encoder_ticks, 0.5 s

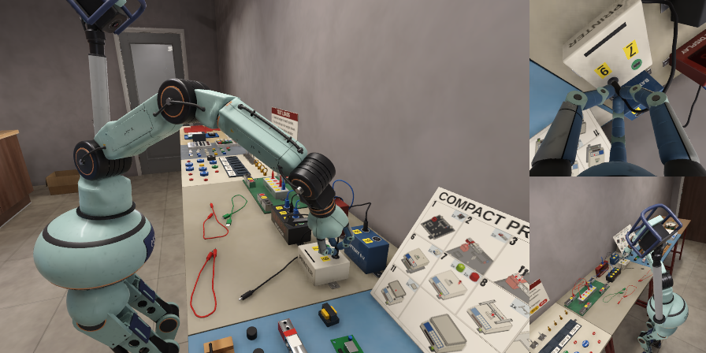R joints 41 52 63 38 56 -92, 573 -371 92, 41 23 -88, 76 45 47, 7, tips 0 -14 147, 10 7 145, -8 6 145. Torso joints 287. Base. Camera 236 -915 499, 25 91 -33, 96 -27 -1
2520,2637,2767,2484,2681,999,7,0,-14,147,10,7,145,-8,6,145,287,0,0,2048

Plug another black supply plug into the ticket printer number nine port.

2519,2644,2766,2482,2678,999,0,0,-14,147,4,4,143,-2,3,142,287,0,0,2048
